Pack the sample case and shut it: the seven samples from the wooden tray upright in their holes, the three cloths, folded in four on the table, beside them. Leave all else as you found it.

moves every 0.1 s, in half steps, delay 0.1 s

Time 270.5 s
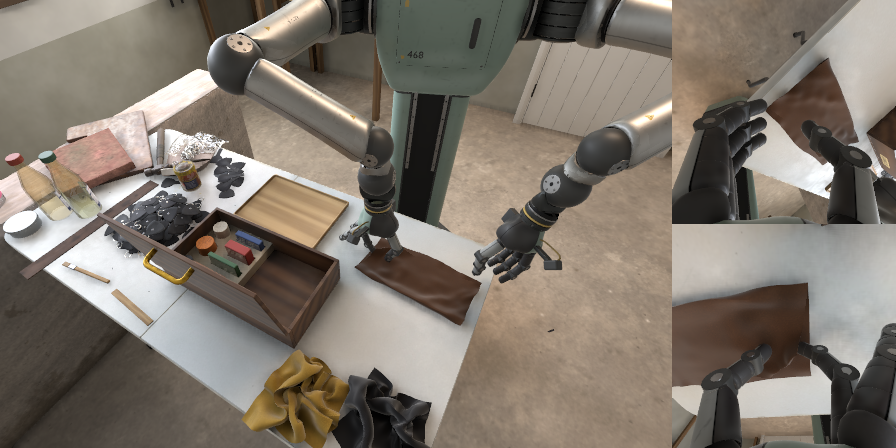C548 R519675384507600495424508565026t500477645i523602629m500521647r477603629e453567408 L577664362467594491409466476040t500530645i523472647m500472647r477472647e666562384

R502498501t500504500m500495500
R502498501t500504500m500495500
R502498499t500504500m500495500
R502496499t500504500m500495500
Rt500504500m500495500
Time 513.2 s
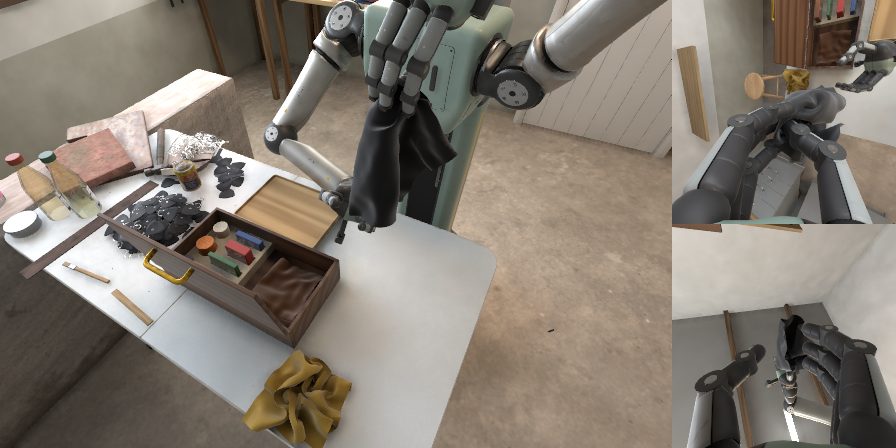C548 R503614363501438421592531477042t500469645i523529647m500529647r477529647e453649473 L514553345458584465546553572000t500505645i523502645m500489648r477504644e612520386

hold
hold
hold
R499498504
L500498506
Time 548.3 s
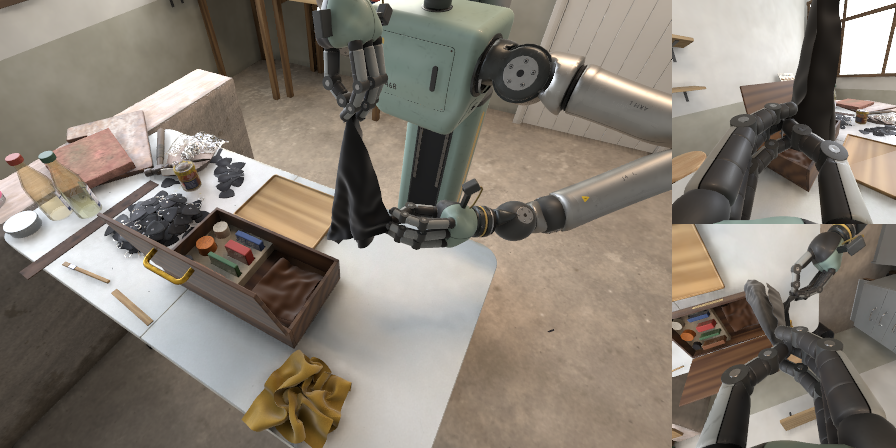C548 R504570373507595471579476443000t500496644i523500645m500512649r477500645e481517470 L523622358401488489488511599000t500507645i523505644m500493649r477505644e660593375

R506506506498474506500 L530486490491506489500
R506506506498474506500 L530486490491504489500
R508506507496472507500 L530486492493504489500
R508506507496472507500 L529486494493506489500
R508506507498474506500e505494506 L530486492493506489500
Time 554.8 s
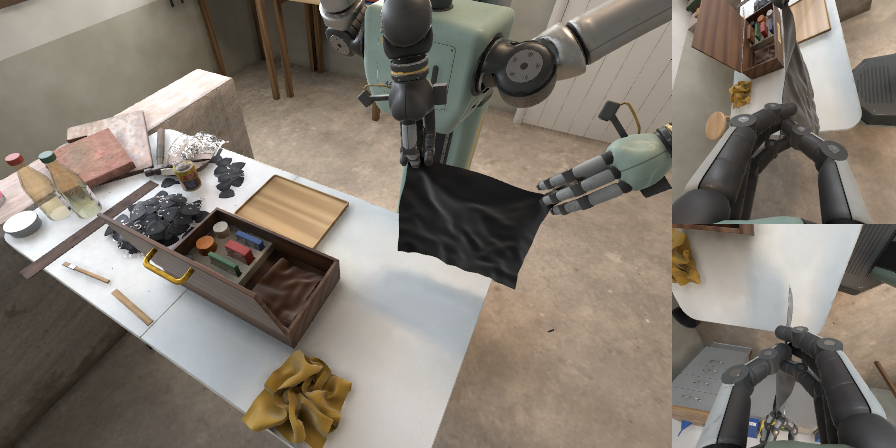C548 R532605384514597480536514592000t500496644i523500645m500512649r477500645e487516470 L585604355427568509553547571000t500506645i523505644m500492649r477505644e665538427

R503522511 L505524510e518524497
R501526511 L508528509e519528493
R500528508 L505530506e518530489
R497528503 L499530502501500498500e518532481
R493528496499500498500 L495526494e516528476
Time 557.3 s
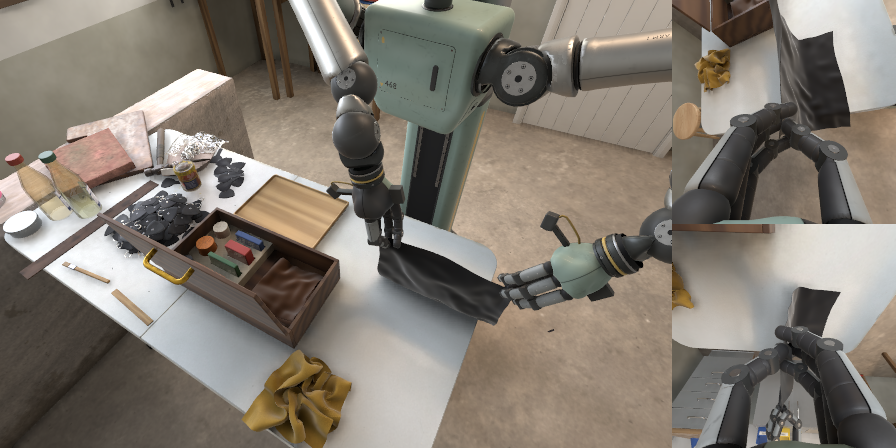C548 R518639362523596484541505591000t500496644i523500645m500512649r477500645e479538446 L571639332440579516563534569000t500506644i523505644m500492649r477505644e659557385

R485522481503502497500e489542476 L485520481502502494500
R485522481e492540477 L483520480502502494500
R485522481501502498500e495540475 L485520479500502494500
R485522481503504497500 L485520479500502494500
R485522479 L485518479502502494500
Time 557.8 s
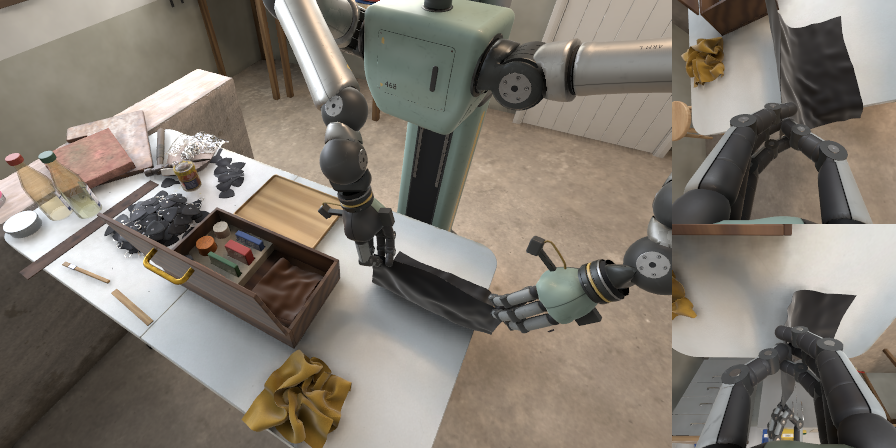C548 R514645356526596486543501590000t500496644i523500645m500512649r477500645e476548440 L567646325445582518567529569000t500505644i523505644m500492649r477505644e652559375

R485522479502502499500 L485520481502502494500
R485522479501502498500e503542478 L485520481501502496500
R485520481501502496500e501544477 L485520481501502496500
R485520481503502497500 L484518478502502494500
R488516486 L486514483
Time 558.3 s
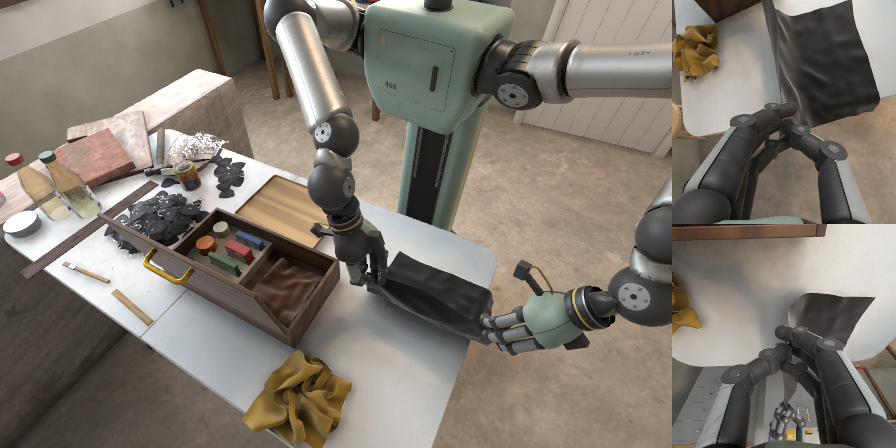C548 R510651349528595488545498589000t500496644i523500645m500512649r477500645e476557435 L564652319450584522570524568000t500505644i523505644m500492649r477505644e641557367

R492512491 L492510491501502498500
R497504497 L497504497
L498498499498500499500
hold
L501498504
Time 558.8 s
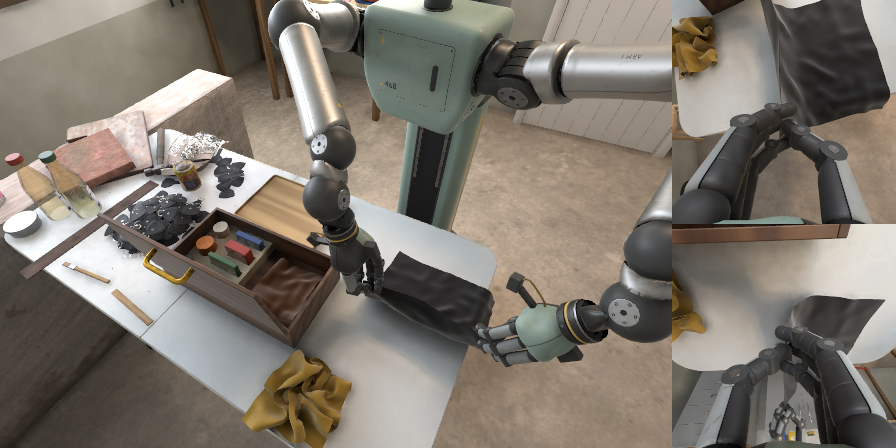C548 R508654347528595489545497589000t500496644i523500645m500512649r477500645e478561433 L562654317452585522571523567000t500505644i523505644m500492649r477505644e635557364

R499498502501500498500
hold
hold
hold
R501498504 L501496504
R503500509498500501500 L503498509498500499500
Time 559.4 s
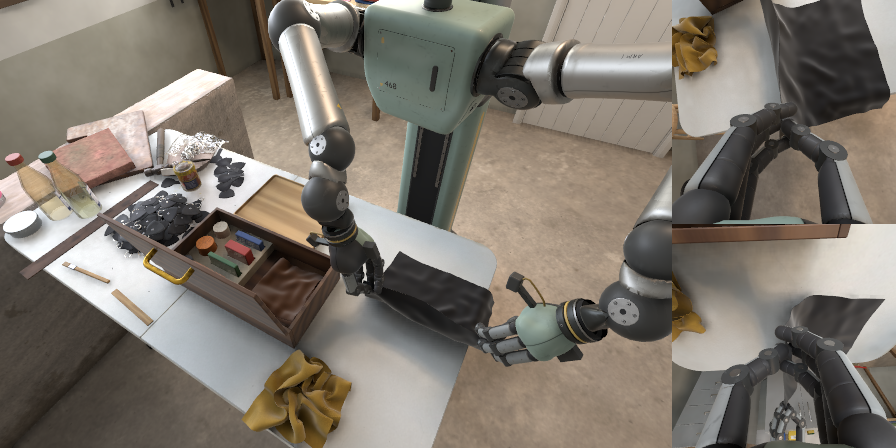C548 R508654347529595489545496589000t500496644i523500645m500512649r477500645e478561432 L562654317452585522571523567000t500505644i523505644m500492649r477505644e636557364

R508500515495500503500 L508500515496500501500
R512500522494498505500 L515500521491502503500
R515500527492498506500 L519502529489502503500
R518502531490498505500 L518502531489502503500
R518504531490496505500 L516504530489502503500
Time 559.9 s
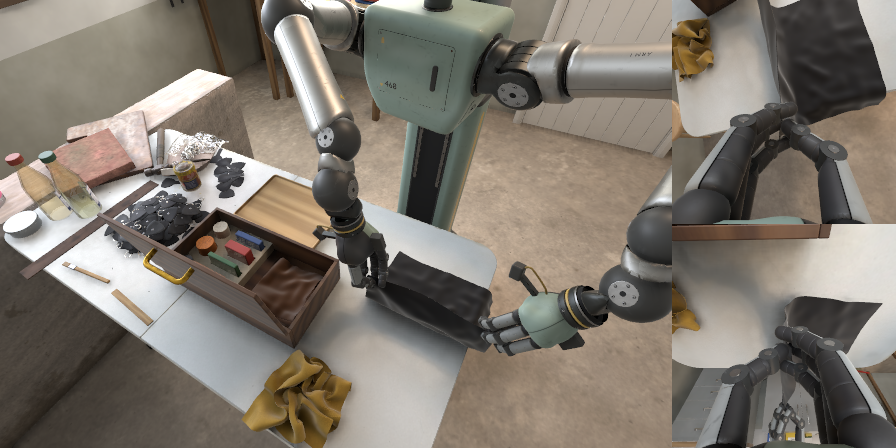C548 R511655352526595484544503590000t500496644i523500645m500512649r477500645e475558435 L565655321450585517571528565000t500505644i523505644m500492649r477505644e642558368

R516506530492496506500 L516506530489502503500
R516508530493496504500 L517506528489504503500e533510523
R517506528492498506500 L517506528489504503500e528504523
R517506528491498508500 L516508530488504505500e526498525
R517508528491496508500 L516508530490504505500
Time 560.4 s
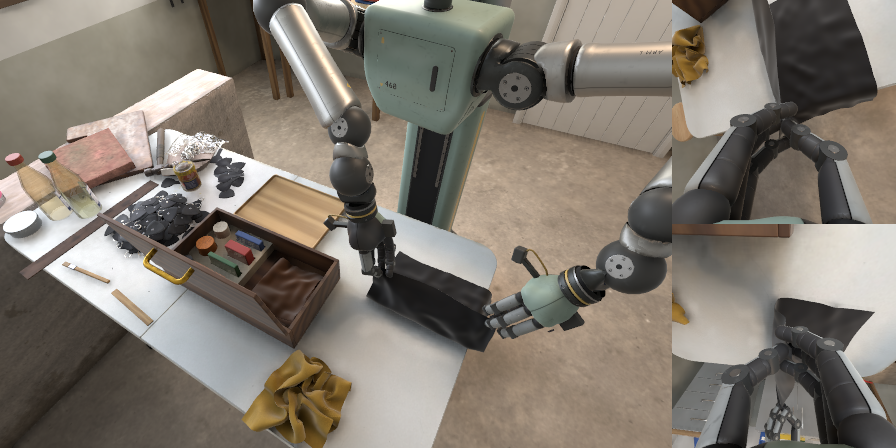C548 R516657359521595477541512591000t500496644i523500645m500512649r477500645e471554439 L569657328448585509572537559000t500505644i523505644m500492649r477505644e652561375

R517510528491496508500 L517510528491504503500
R517510528491496510500 L517512528489504503500
R517510526491498510500 L517512528489504503500
R517512526493498510500 L515512527491504503500
R517514528493496510500 L515514526491504503500
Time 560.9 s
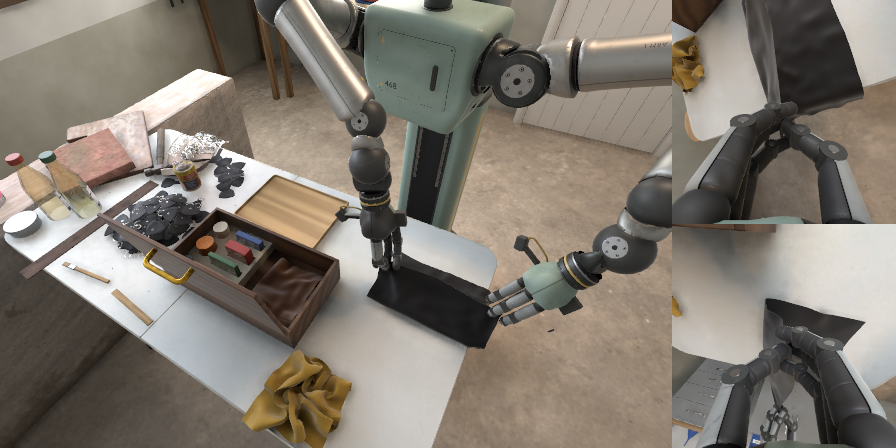C548 R520660365514594470536523590000t500496644i523500645m500512649r477500645e472550440 L573661336445584503572545552000t500505644i523505644m500492649r477505644e658558382

R519514527491496510500e522490496 L515514526489504503500
R519514527491496510500e523494494 L515514527489504503500
R517514528491498510500e511506493 L515514526489504503500
R515514527493498510500e501518490 L515514526491504503500
R515514526495498511500e502524486 L515514526491504503500
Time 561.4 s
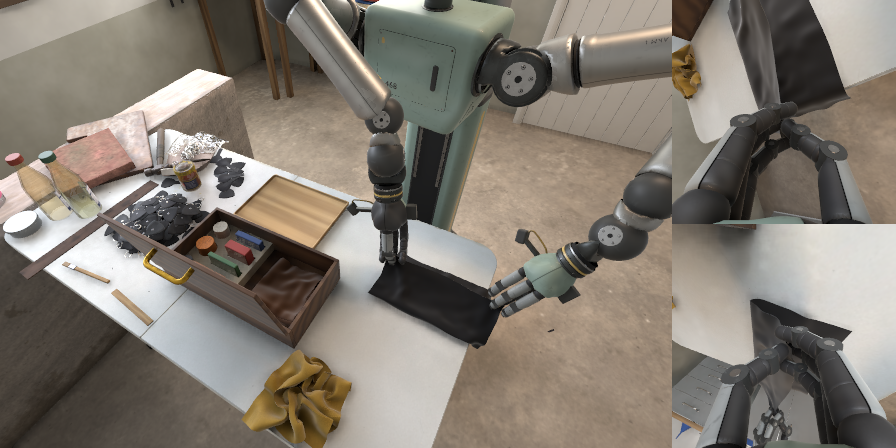C548 R524664372506593463531534589000t500496644i523500645m500512649r477500645e477549439 L577665342443582497573552545000t500505644i523505644m500492649r477505644e660555386

R516514524495498511500e505524485 L513514525489504501500
R517514526495498511500e515518484 L515516527489504501500
R517514526495500511500e518520482 L515516526491502502500
R517516526495500511500e514528481 L516516524491502502500
R516516524495498511500e512534481 L513516525489504501500
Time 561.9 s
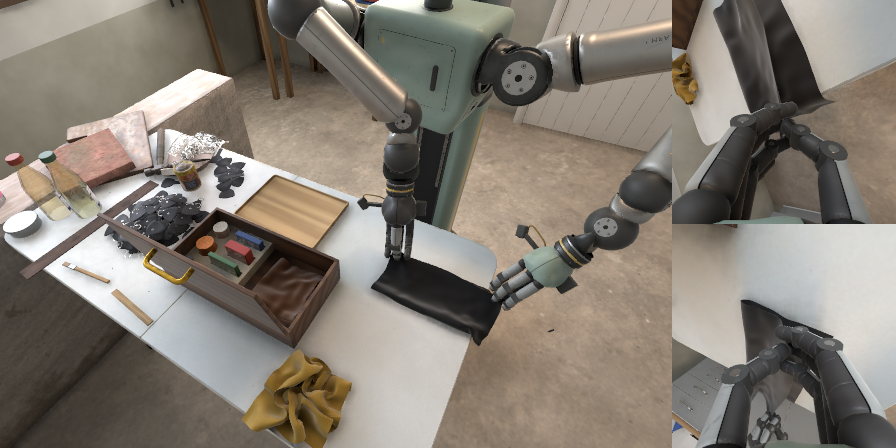C548 R529668378497591458526541588000t500496644i523500645m500512649r477500645e479554435 L581669348442581492573557538000t500505644i523505644m500492649r477505644e661553390

R516516524495498511500e512536481 L513516525489504501500
R516516524495500511500e517536480 L511514524491504502500
R513512521495500509500e513532483 L511512520493502502500
R510508516498500506500e510524488 L509508513493502502500
R503504509499500504500 L503504509
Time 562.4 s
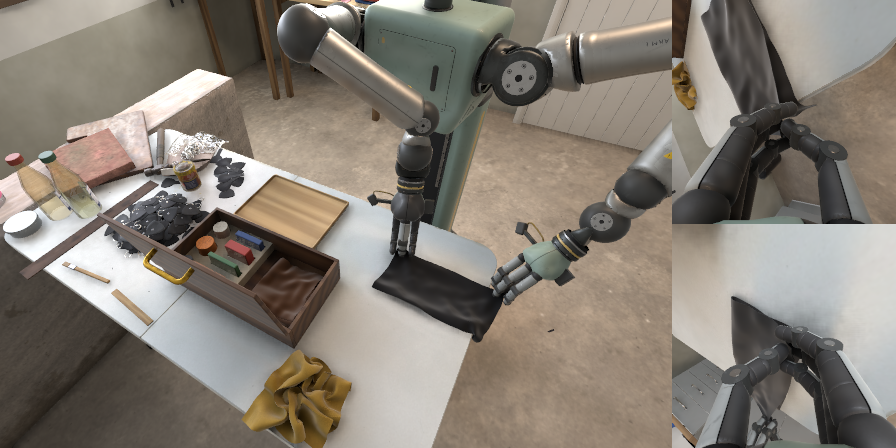C548 R532672383490588454521547586000t500496644i523500645m500512649r477500645e482564430 L585674354440579487573561531000t500505644i523505644m500492649r477505644e662553391

hold
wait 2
Rt500505497i500502500m500490496r500502500 Lt500494497i500496501m500509496r500496501
Rt500492500i500512502m500500498r500512502e492514498 Lt500510501i500480504m500493499r500480504
Rt500479501i500522502m500512498r500519502 L501498502t500522501i500467503m500481498r500467503
Rt500477502i500525502m500513498r500521502 Lt500528501i500465501m500476498r500466501
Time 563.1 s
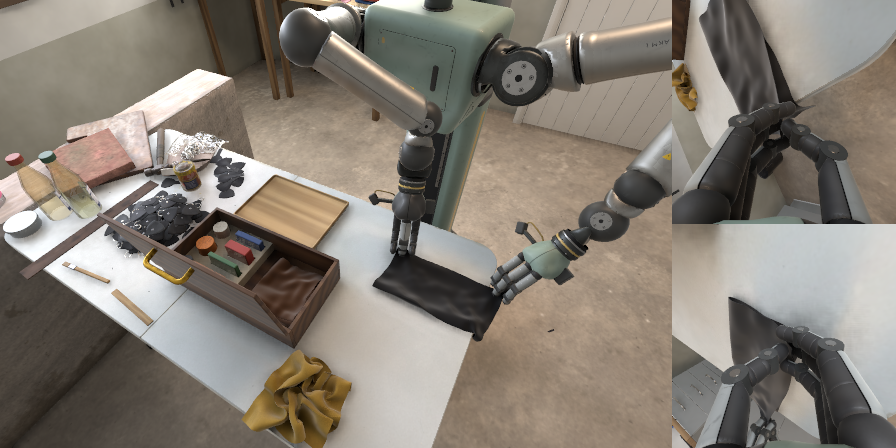C548 R532673384489588454520547586000t500494643i523505646m500511648r477505645e482567429 L585674354440579486573561530001t500508644i523495646m500489648r477495646e662553391

Rt500479501m500516499r500516500 Lt500525501i500475500m500481499
Rt500488500i500511500m500509500r500512500 Lt500519499i500484499m500484499r500484499
Rt500494500
hold
Lt500503500i500498500
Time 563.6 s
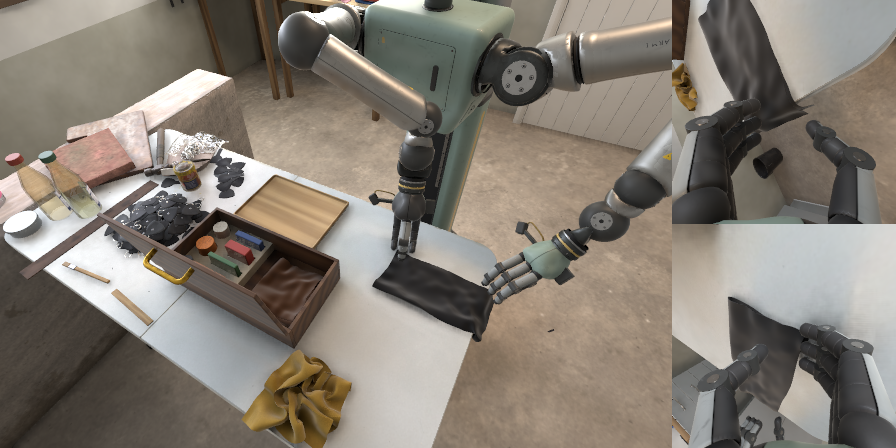C548 R532673384489588454520547586038t500472645i523527647m500527647r477526646e482566429 L585674354440579486573561530055t500537645i523464647m500464647r477464646e662553391

hold
R501498504r500501500e496508499 L501498502r500499500
R500498506e490514499 L503498503
R498498506e490514499 L505496504
R500498508 L507496504
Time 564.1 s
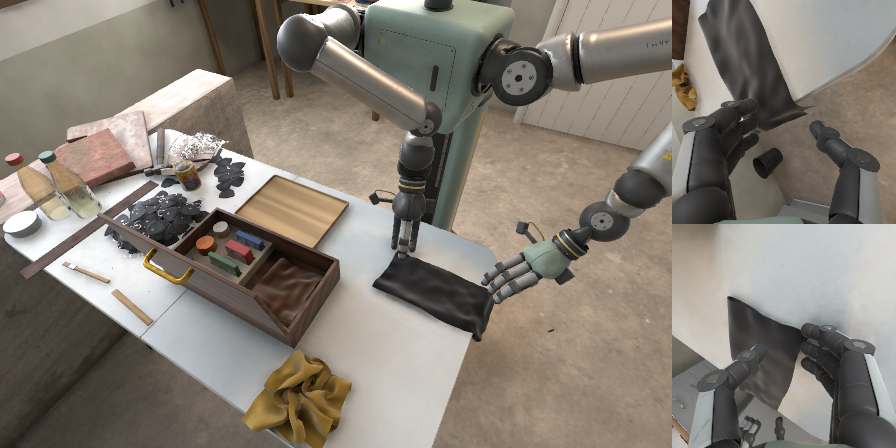C548 R533673384489588454520547586038t500471645i523528647m500527647r477528646e481568429 L585674354440579486573561530060t500540645i523462647m500462647r477462646e662553391

R499496510 L509496505
R501496511 L511498503
R502496509 L511498505
R500496508 L511498505
R499490510501500498500 L510496503499502502500
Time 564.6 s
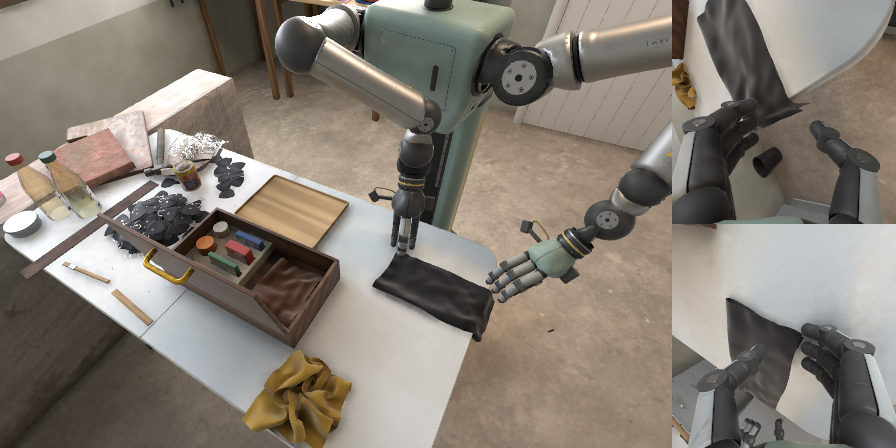C548 R533672386489588454520547586038t500471645i523528647m500527647r477528646e480568429 L588674355440579486574561529060t500540645i523462647m500462647r477462646e662551392

R498480514500502494500 L508496500499504504500
R492468519498502491500 L511498499500508506500
R485458521500502487500 L513498498500510508500
R480454523500504485500 L514498496501512511500
R472454523498504485500 L516498494501514511500
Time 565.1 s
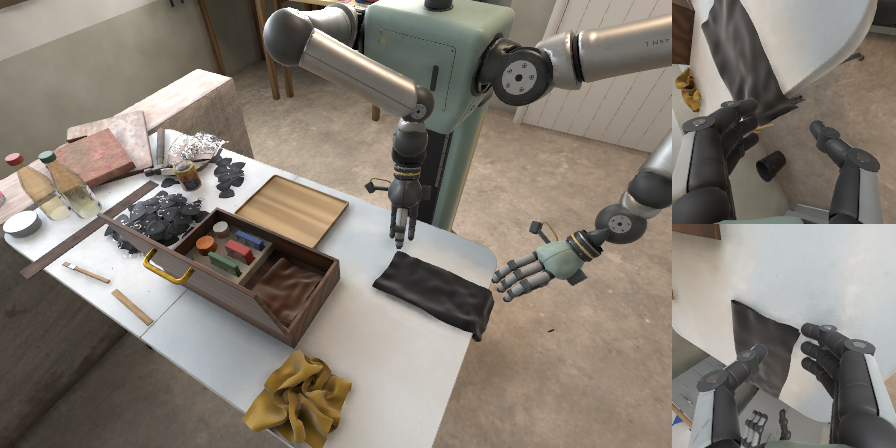C548 R531666390494589454524546585038t500471645i523528647m500527647r477528646e473565433 L591673355436576489572564526060t500540645i523462647m500462647r477462646e662551393

R466456521498504485500 L516498494499514510500
R463458520500504485500 L514498494499514510500
R463460520500504485500 L513500491500514513500
R461462518500504485500 L510502488500514513500
R459464517498504485500e437494564 L506502487499512510500
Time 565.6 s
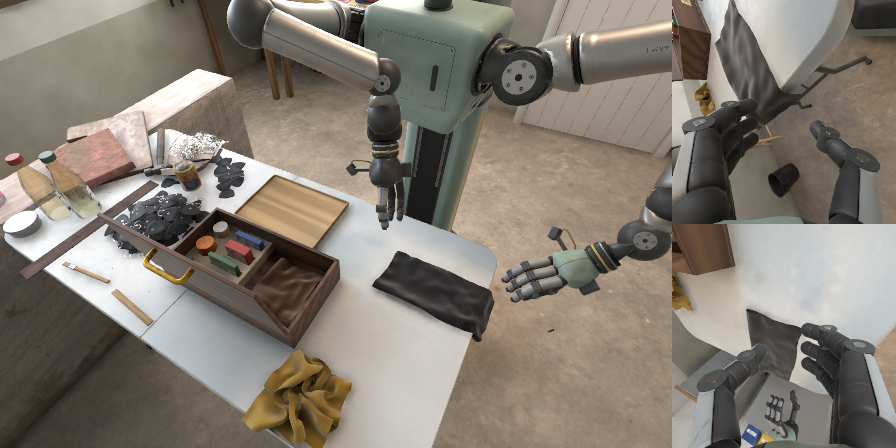C548 R522655395505588454534542584038t500471645i523528647m500527647r477528646e454561446 L595673353427569499568572517060t500540645i523462647m500462647r477462646e663555391

R457462518498504485500 L502502486499512510500
R458464521500502485500 L498502487499514510500
R456466520500502485500 L496504486501514511500
R454470522498504485500 L494506486501512511500
R454472522498504485500 L493506488499512510500
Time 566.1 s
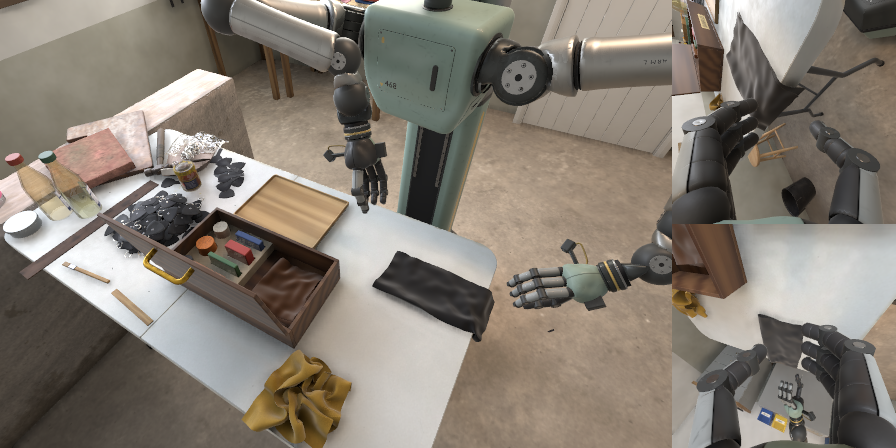C548 R511645399515587453542537583038t500471645i523528647m500527647r477528646e437561465 L595675349421561508561579508060t500540645i523462647m500462647r477462646e664563387

R454472522500504485500 L493504488498514512500
R452472521500504485500 L493504488498514512500
R452474521500504485500 L491504489499512510500
R452476521498504485500 L491504489501512511500
R452476521498504485500e479516582 L491504489501514511500
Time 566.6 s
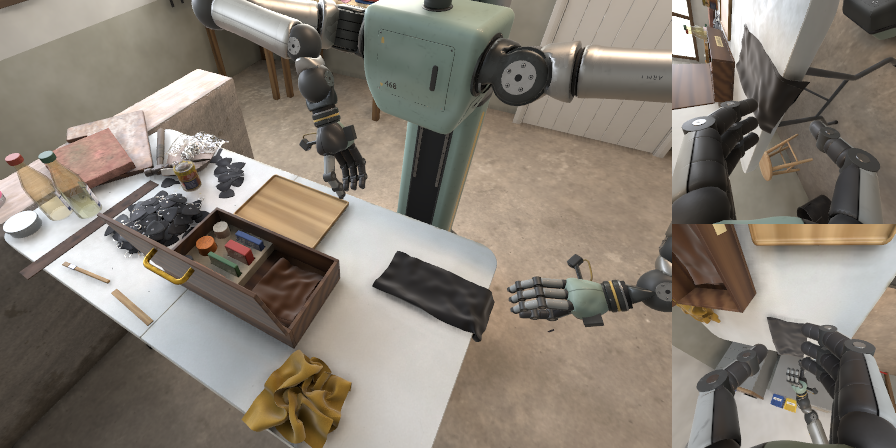C548 R499638404526584452550531581038t500471645i523528647m500527647r477528646e425566488 L593676345417552518553585501060t500540645i523462647m500462647r477462646e664572382

R451478523500504485500 L491504489499514510500
R449476522500504485500 L491504489499512510500
R449478522498502485500 L490506491501512511500
R450480520498502485500 L488506490499514510500
R450480520500504485500 L488506492499514510500
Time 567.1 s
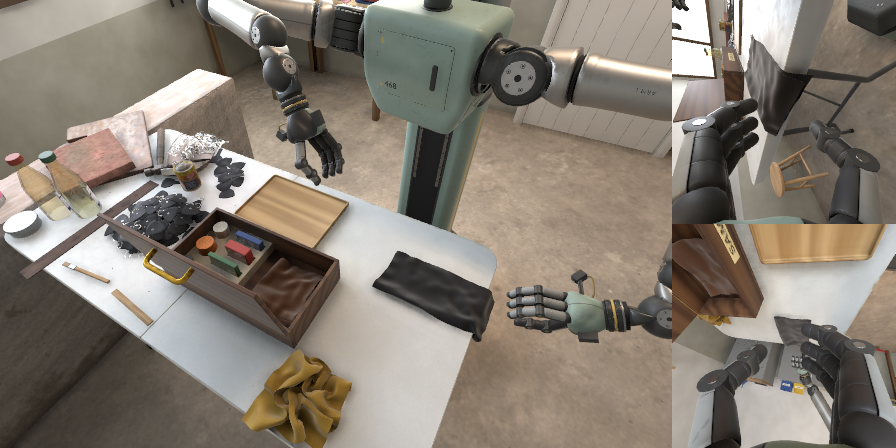C548 R486632410536579450557524579038t500471645i523528647m500527647r477528646e421572510 L590678342415543529544590495060t500540645i523462647m500462647r477462646e662583378

R451478523500504487500 L488504492499514510500
R451478523500504487500 L487504494499514510500
R452480521500504485500 L490508493499512510500
R454482520500504485500 L490510493499510510500
R456482520500504487500 L488504498501510511500
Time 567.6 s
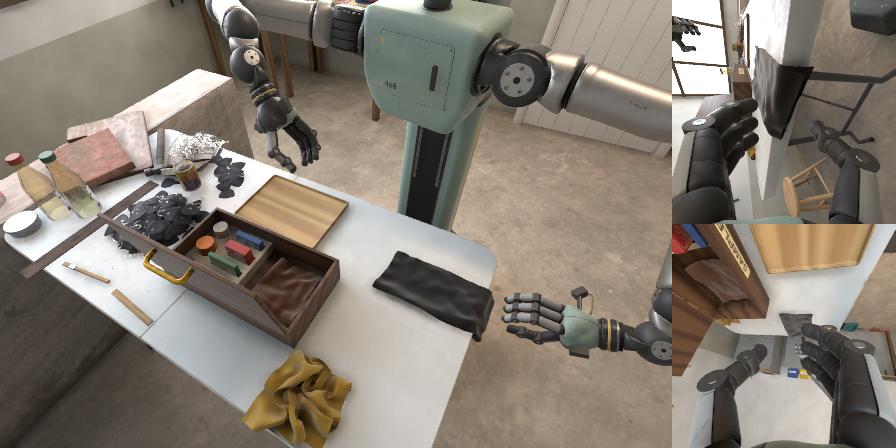C548 R473626415544574449562516577038t500471645i523528647m500527647r477528646e421577525 L587680339415535540534593490060t500540645i523462647m500462647r477462646e659594374

R461484519499502489500 L488500505502510509500
R466486517499502489500 L488500505500510508500e459534469
R468486515499502489500 L487498502500510506500e452524465
R471488514498502491500 L485496502500510506500e457512468
R478492510500502494500 L489498501499508504500
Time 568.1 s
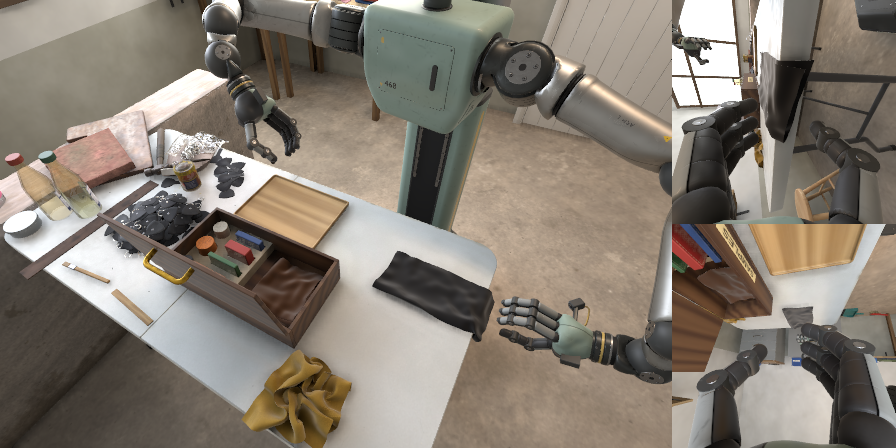C548 R463622419551568447566509575038t500471645i523528647m500527647r477528646e423580534 L584681338416527547524596488060t500540645i523462647m500462647r477462646e650606368

R489494507
hold
hold
hold
L497500503
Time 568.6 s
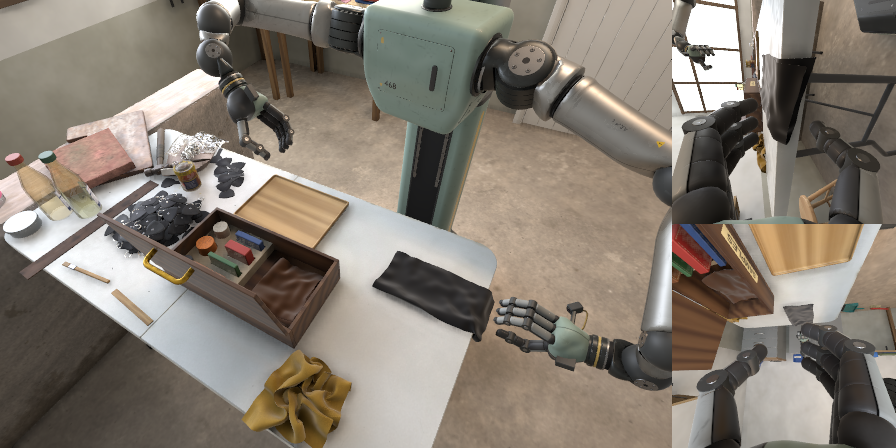C548 R460621420552567447567507574038t500471645i523528647m500527647r477528646e423580536 L583681338417526550522597487060t500540645i523462647m500462647r477462646e647606365

L494502506
L493504508
L493504510
L490504512
L490504512
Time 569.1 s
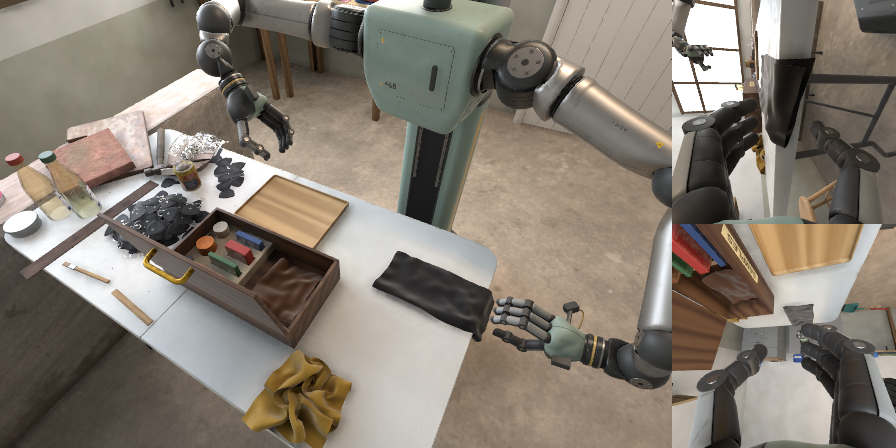C548 R460621420552567447567507574038t500471645i523528647m500527647r477528646e423580535 L581682339417526550522597487060t500540645i523462647m500462647r477462646e647607365

L488504511
L488502511
L488502511
L486500510
L486498510
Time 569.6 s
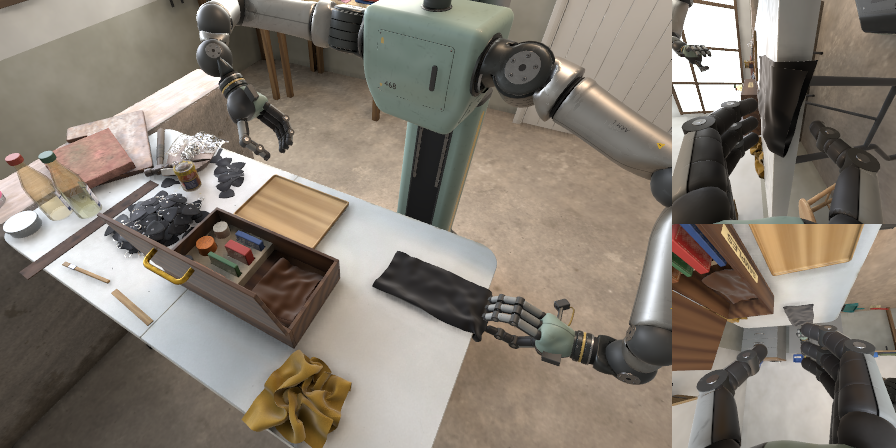C548 R460621420552567447567507574038t500471645i523528647m500527647r477528646e423580535 L578684342417526550522597487060t500540645i523462647m500462647r477462646e649609367

L487496509
L489496509
L489494509
L491488510
L494484506
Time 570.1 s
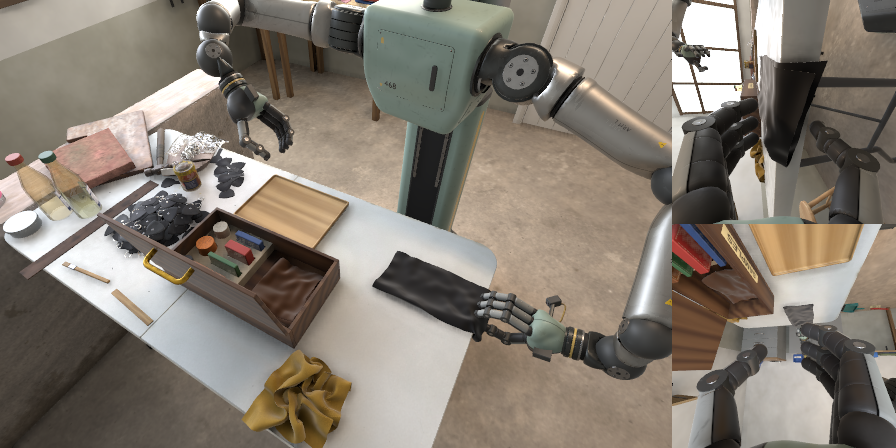C548 R460621420552567447567507574038t500471645i523528647m500527647r477528646e423580535 L575683344417526550522597487060t500540645i523462647m500462647r477462646e651610369

L499484504
L501484502
L501482502
L501482502
L502482501
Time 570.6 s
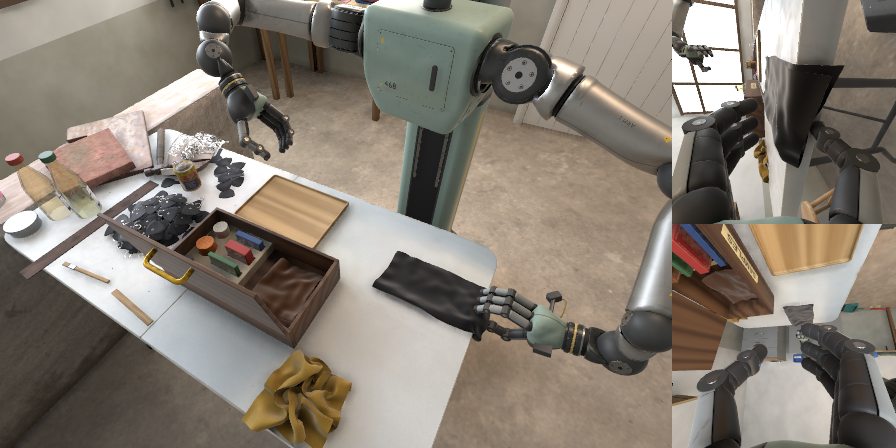C548 R460621420552567447567507574038t500471645i523528647m500527647r477528646e423580535 L574679344417526550522597487060t500540645i523462647m500462647r477462646e653607370

L501482502
L503482503
L504484501
L502486501
L501490502
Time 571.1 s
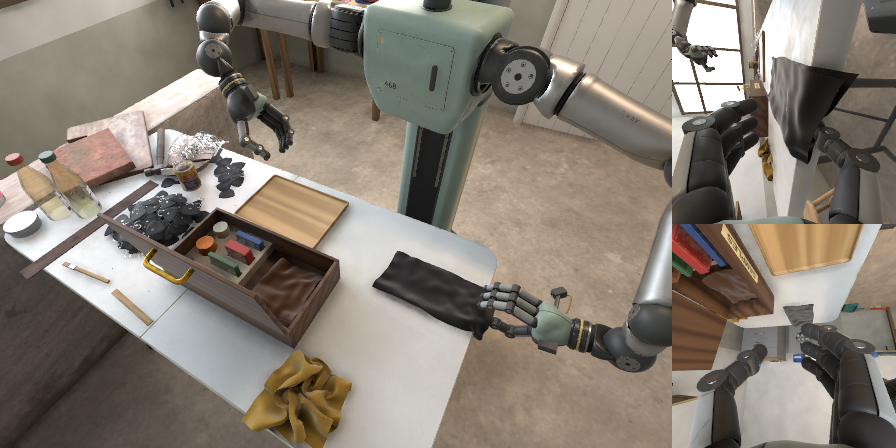C548 R460621420552567447567507574038t500471645i523528647m500527647r477528646e423580535 L575675344417526550522597487060t500540645i523462647m500462647r477462646e655604371

L501494504
hold
hold
hold
L501500502t500499500i500501500m500501500r500501500
L502502501t500495500i500505500m500505500r500505500
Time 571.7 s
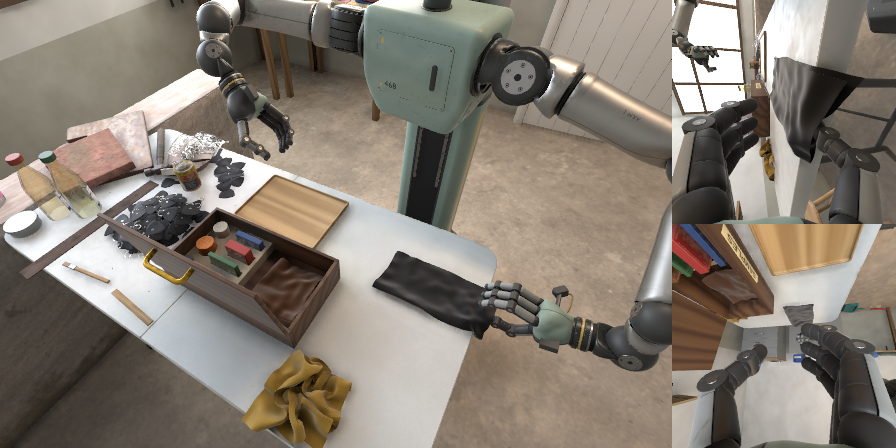C548 R460621420552567447567507574038t500471645i523528647m500527647r477528646e423580535 L575674344417526550522597487060t500540645i523462647m500462647r477462646e655604371

L502502501
L501502502t500495500i500505500m500505500r500505500
L501502502t500495500i500505500m500505500r500505500
L501502502t500495500i500505500m500505500r500505500
L501502502t500495500i500505500m500505500r500505500
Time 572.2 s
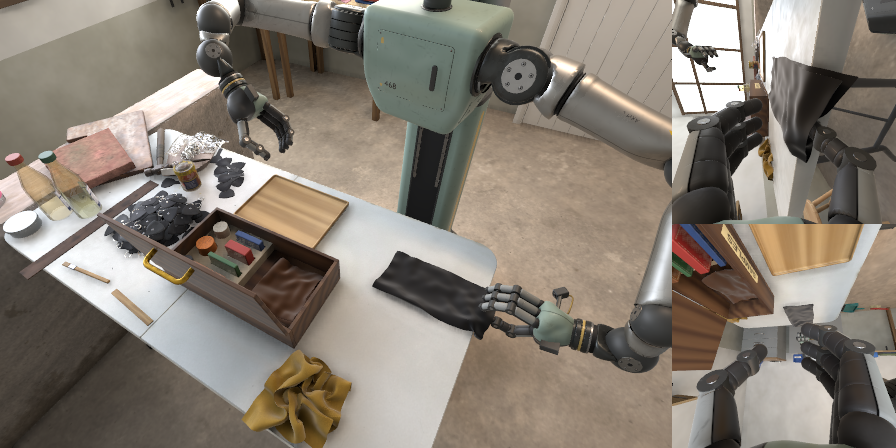C548 R460621420552567447567507574038t500471645i523528647m500527647r477528646e423580535 L575675343417526550522597487050t500535645i523468647m500467647r477468646e655605371

L501504502t500495500i500505500m500505500r500505500
L502502501t500494500i500505500m500505500r500505500
L502502501t500494500i500505500m500505500r500505500
L501502502t500494500i500505500m500505500r500505500
L501502502t500494500i500505500m500505500r500505500
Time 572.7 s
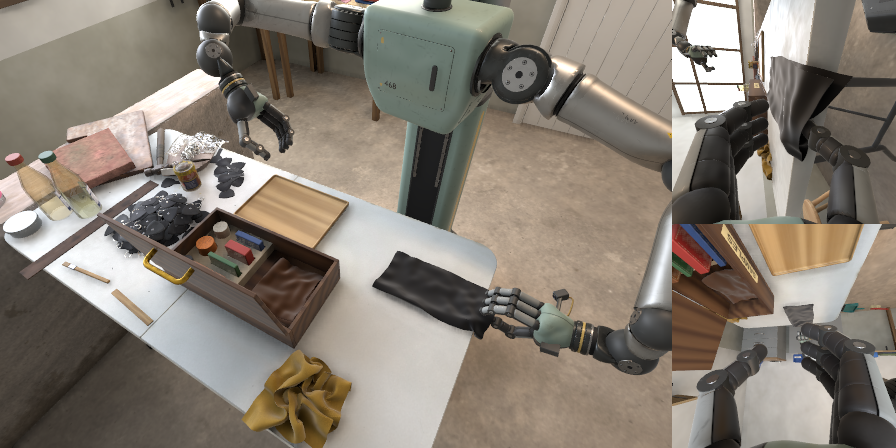C548 R460621420552567447567507574038t500471645i523528647m500527647r477528646e423580535 L576677343417526550522597487035t500528645i523475647m500475647r477475646e654605370

L502502501t500494500i500505500m500505500r500505500
L502502501t500494500i500505500m500505500r500505500
L501502502t500494500i500505500m500505500r500505500
L501504502t500494500i500505500m500505500r500505500
L501504502t500494500i500505500m500505500r500505500
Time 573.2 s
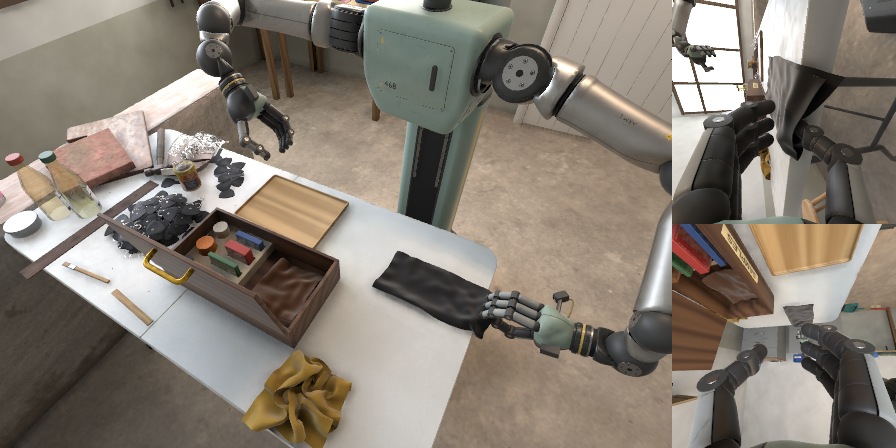C548 R460621420552567447567507574038t500471645i523528647m500527647r477528646e423580535 L576678343417526550522597487020t500520645i523482647m500482647r477482646e653606370

L501502502t500494500i500505500m500505500r500505500
L501502502t500494500i500505500m500505500r500505500
L502502501t500494500i500505500m500505500r500505500
L502502501t500494500i500505500m500506500r500505500
L501502502t500494500i500505500m500506500r500505500
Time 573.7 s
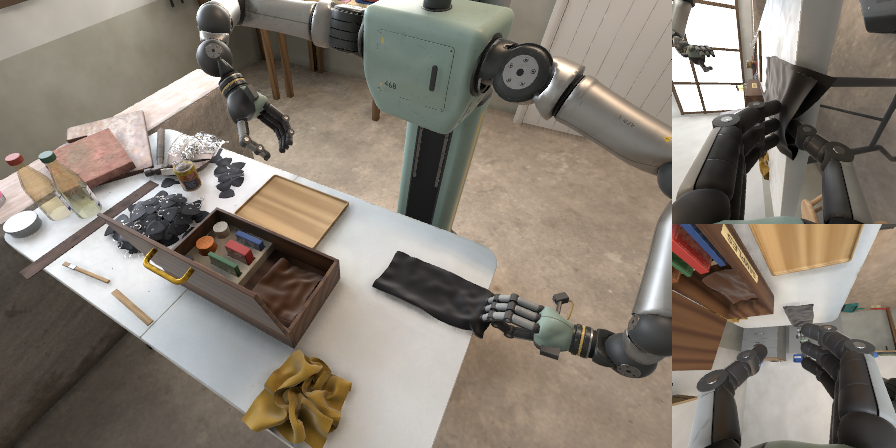C548 R460621420552567447567507574038t500471645i523528647m500527647r477528646e423580535 L577679342417526550522597487005t500512645i523489647m500489647r477489647e652607369

L501502502t500494500i500505500m500506500r500505500
Lt500494499i500505500m500507499r500505500
Lt500493499i500506500m500508499r500505500
Lt500497499i500505500m500504499r500505500
Lt500493497i500502499m500507497r500502499
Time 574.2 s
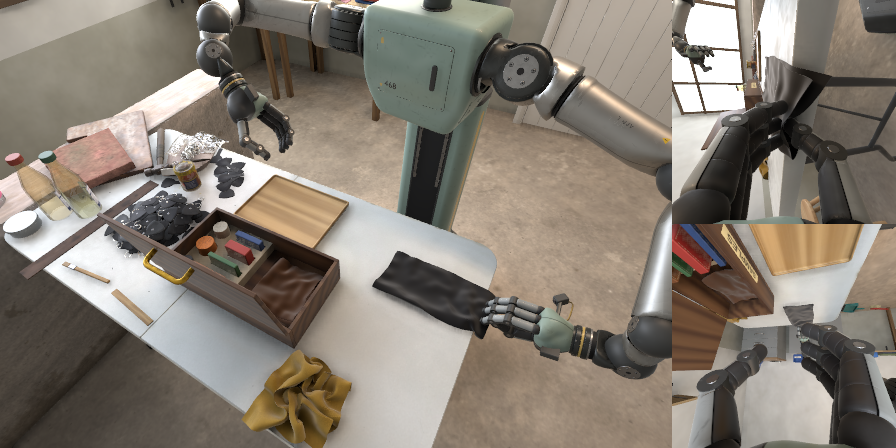C548 R460621420552567447567507574038t500471645i523528647m500527647r477528646e423580535 L577680342417526550522597487000t500508647i523496647m500491649r477496647e652607369

Lt500488495i500503498m500510496r500504498
Lt500484492i500505497m500512495r500505497
Lm500513495
Lt500485493
hold
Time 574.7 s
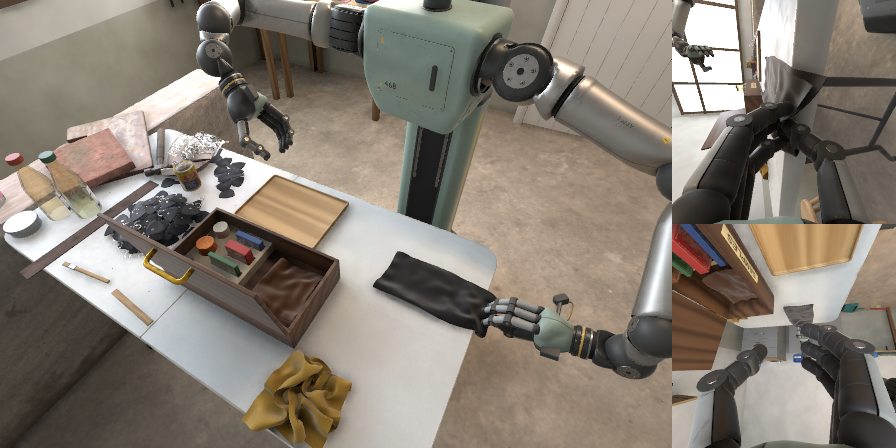C548 R460621420552567447567507574038t500471645i523528647m500527647r477528646e423580535 L577680342417526550522597487000t500506646i523502645m500489649r477501645e652607369

hold
hold
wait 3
Le502492499
Le506484500
Le506484502
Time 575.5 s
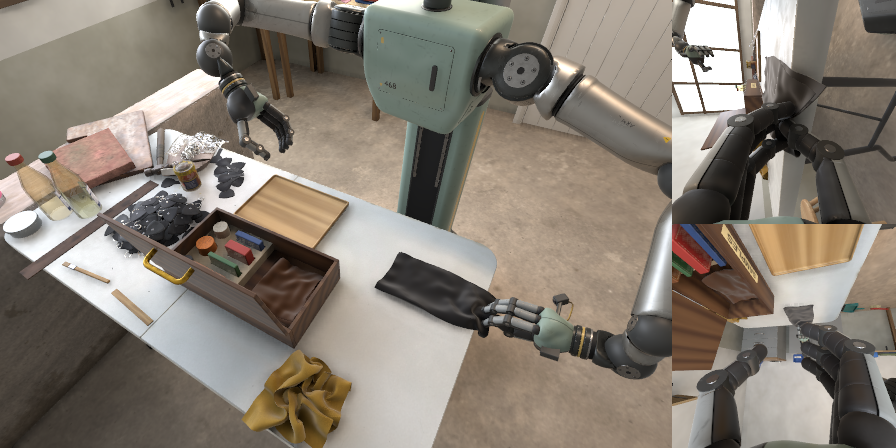C548 R460621420552567447567507574038t500471645i523528647m500527647r477528646e423580535 L577680342417526550522597487000t500503645i523503644m500488650r477502644e652607369

Le504486501
hold
Le502490499
L501500502
Le502490499
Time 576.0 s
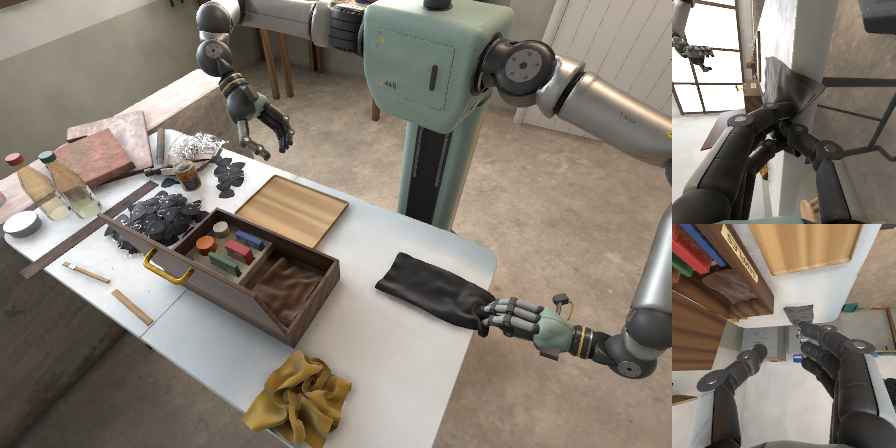C548 R460621420552567447567507574038t500471645i523528647m500527647r477528646e423580535 L577680342417526550522597487000t500503645i523503644m500488650r477502644e653603369

hold
hold
hold
hold
L498492501499502496500
L498484499498506491500
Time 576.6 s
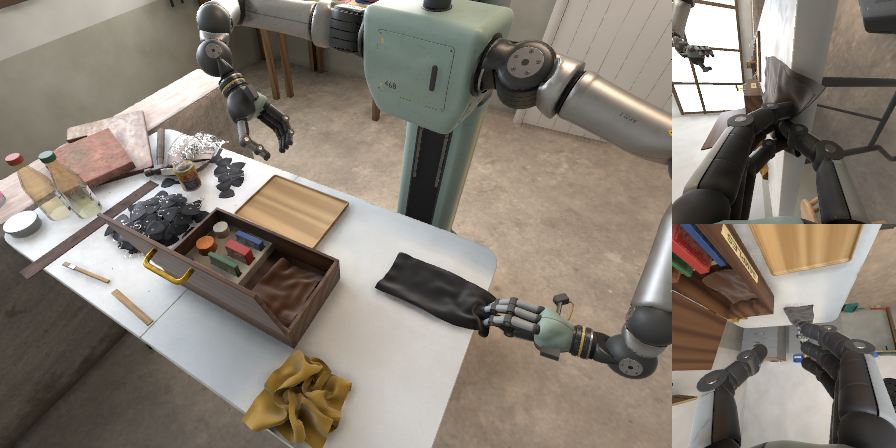C548 R460621420552567447567507574038t500471645i523528647m500527647r477528646e423580535 L577680342417526550522597487000t500503645i523503644m500488650r477502644e654601369

L498476499497510489500
L498468501496514484500
L498464501497516482500
L498464501495516482500
L497466503492512479500
